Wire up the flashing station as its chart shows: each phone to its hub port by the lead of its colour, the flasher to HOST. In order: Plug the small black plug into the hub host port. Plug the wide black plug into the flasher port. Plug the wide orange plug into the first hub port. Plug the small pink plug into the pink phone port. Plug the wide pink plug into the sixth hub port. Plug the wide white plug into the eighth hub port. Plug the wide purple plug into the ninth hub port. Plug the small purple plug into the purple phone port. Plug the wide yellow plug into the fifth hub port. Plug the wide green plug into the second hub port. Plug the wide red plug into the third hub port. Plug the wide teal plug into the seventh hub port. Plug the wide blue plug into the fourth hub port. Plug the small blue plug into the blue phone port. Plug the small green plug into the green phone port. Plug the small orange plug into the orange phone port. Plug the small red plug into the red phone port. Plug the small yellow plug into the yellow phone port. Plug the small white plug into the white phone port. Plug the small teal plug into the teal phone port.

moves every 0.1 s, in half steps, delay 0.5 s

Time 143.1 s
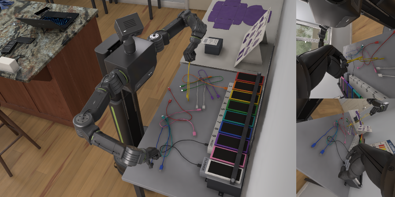C545 R474791435531594486540500592015t514520590i514559592m505536563r492534555l482533550e396748465 L534770585520586454591500541000t510460587i518467587m506462553r492464547l482465543e530751683

L531580578
L529580576504500501500
L529580573504500501500
L528578571506500502500
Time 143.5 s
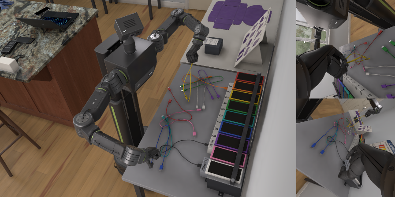C545 R474791435531594486540500592015t514520590i514559592m505536563r492534555l482533550e396748465 L540783598520587455591500541000t510460587i518467587m506462553r492464547l482465543e519753691

L528578565507500501500
L526576561509500502500
L525576558509500502500
L524574554509500502500
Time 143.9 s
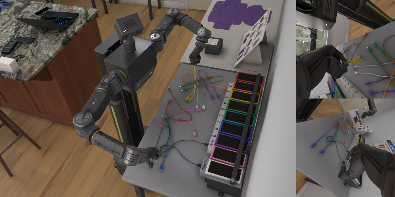C545 R474790435531594486540500592015t514520590i514559592m505536563r492534555l482533550e396748465 L545797611519588456591501541000t510460587i518467587m506462553r492464547l482465543e512753694

L525574553509500502500
L523574551509500502500
L523574551510500503500
L523574551510500503500
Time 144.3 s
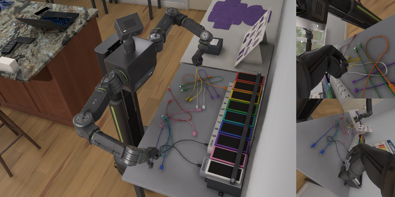C545 R474790435531594486540500592015t514520590i514559592m505536563r492534555l482533550e396748465 L550810621518589459591501541000t510460587i518467587m506462553r492464547l482465543e512752694

L523572551510498503500
L520566546509498502500
L516556538507500501500
L510536526
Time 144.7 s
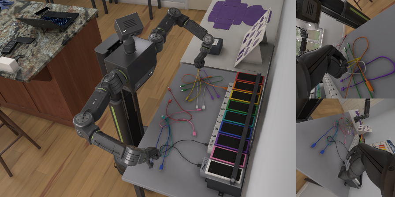C545 R474790435531594486540500592015t514520590i514559592m505536563r492534555l482533550e396748465 L554823630516591462591501541000t510460587i518467587m506462553r492464547l482465543e516753692

L504518514503500500500
hold
hold
hold
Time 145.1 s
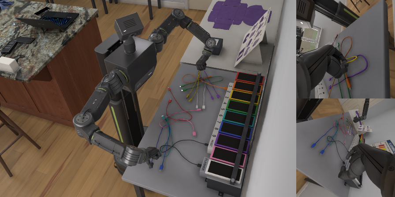C545 R474790435531594486540500592015t514520590i514559592m505536563r492534555l482533550e396748465 L558835638514593467591501541000t510460586i518467587m506462553r492464547l482465543e521754690

hold
hold
L498498499
hold
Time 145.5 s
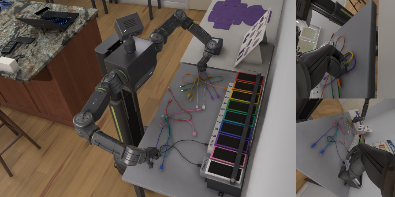C545 R474790435531594486540500592015t514520590i514559592m505536563r492534555l482533550e396748465 L559838641514594468591500541000t510460586i518467587m506462553r492464547l482465543e522755689

hold
L497500500
hold
hold
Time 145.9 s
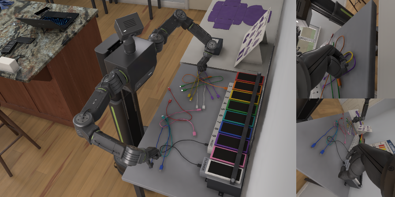C545 R474790435531594486540500592015t514520590i514559592m505536563r492534555l482533550e396748465 L559838641514594469591500541000t510460586i518467587m506462553r492464547l482465543e522755689

Li504514485
Lt507491495i502506493m500500501r500501501l500500501
Lt504510505i498485504m500501505r500502504l500501503
Lt500527506i495466506m500501506r500501505l501502506
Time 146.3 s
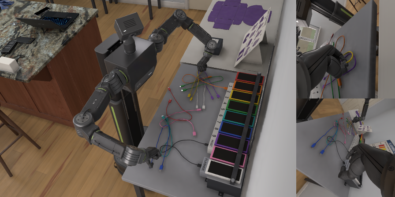C545 R474790435531594486540500592015t514520590i514559592m505536563r492534555l482533550e396748465 L559838640514594469591500541000t510460586i518467587m506462553r492464547l482465543e522755689

Lt500534506i495465506m499501507r500501507l500501504
Lt503531503i495464502
Lt503514500i498478497m500500503r500501503l500500501
Lt502503500i499485497m500500502l500500501
Li500493498
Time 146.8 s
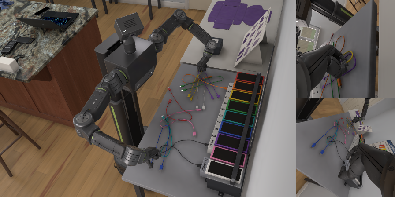C545 R474790435531594486540500592015t514520590i514559592m505536563r492534555l482533550e396748465 L559838640514594469591500541000t510461587i517463587m506463556r492465549l482466545e522755689

Li500499500l500500501
Li500503501
Li500506502
Li500507502
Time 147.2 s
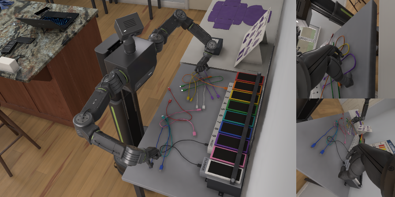C545 R474790435531594486540500592015t514520590i514559592m505536563r492534555l482533550e396748465 L559838640514594469591500541039t513494592i512421591m505463562r492466555l482467548e522755689

Li500507502
Li501506501
Li501505501
L497498500i501504500
